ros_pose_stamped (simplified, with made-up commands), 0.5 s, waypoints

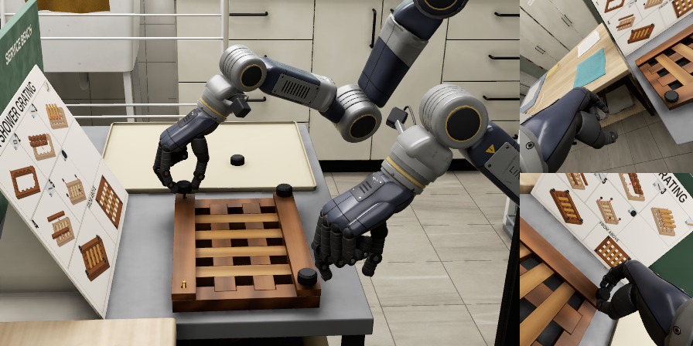R 571 -159 942, 0 0 -100, 100 3 0, 22, tips 16 27 124, 24 64 125, 6 64 125, -10 43 56, -22 42 51. L 420 311 1023, 0 0 -100, -100 0 0, 25, tips 14 -19 125, 15 -75 126, 7 -44 74, -10 -40 66, -21 -39 60. Base. Camera 733 1140 1545, -21 -89 -41, -98 22 2
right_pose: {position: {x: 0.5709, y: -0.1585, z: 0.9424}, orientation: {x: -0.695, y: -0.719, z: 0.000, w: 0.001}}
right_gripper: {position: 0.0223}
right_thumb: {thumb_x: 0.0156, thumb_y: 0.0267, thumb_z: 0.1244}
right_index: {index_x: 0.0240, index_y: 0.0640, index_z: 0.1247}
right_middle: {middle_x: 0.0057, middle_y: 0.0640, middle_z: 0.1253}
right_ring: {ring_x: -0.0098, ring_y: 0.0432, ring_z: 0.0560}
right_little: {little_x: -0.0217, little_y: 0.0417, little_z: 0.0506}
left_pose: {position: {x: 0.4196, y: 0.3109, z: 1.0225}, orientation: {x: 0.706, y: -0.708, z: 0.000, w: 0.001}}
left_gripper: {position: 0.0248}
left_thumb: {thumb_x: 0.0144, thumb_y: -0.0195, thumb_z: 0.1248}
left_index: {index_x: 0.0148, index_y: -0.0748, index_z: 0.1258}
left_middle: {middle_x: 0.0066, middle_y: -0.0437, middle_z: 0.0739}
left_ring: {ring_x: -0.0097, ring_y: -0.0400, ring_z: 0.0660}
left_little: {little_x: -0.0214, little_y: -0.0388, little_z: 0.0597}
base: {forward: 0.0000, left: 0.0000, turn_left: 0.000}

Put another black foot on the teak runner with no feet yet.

right_pose: {position: {x: 0.5717, y: -0.1603, z: 0.9427}, orientation: {x: -0.695, y: -0.719, z: -0.001, w: 0.001}}
right_gripper: {position: 0.0076}
right_thumb: {thumb_x: 0.0157, thumb_y: 0.0388, thumb_z: 0.1213}
right_index: {index_x: 0.0225, index_y: 0.0597, index_z: 0.1242}
right_middle: {middle_x: 0.0056, middle_y: 0.0577, middle_z: 0.1230}
right_ring: {ring_x: -0.0100, ring_y: 0.0426, ring_z: 0.0556}
right_little: {little_x: -0.0209, little_y: 0.0408, little_z: 0.0512}
left_pose: {position: {x: 0.4200, y: 0.3110, z: 1.0223}, orientation: {x: 0.705, y: -0.709, z: 0.000, w: 0.001}}
left_gripper: {position: 0.0245}
left_thumb: {thumb_x: 0.0145, thumb_y: -0.0203, thumb_z: 0.1249}
left_index: {index_x: 0.0147, index_y: -0.0747, index_z: 0.1258}
left_middle: {middle_x: 0.0066, middle_y: -0.0435, middle_z: 0.0740}
left_ring: {ring_x: -0.0098, ring_y: -0.0399, ring_z: 0.0659}
left_little: {little_x: -0.0209, little_y: -0.0386, little_z: 0.0595}
base: {forward: -0.0001, left: 0.0000, turn_left: 0.000}
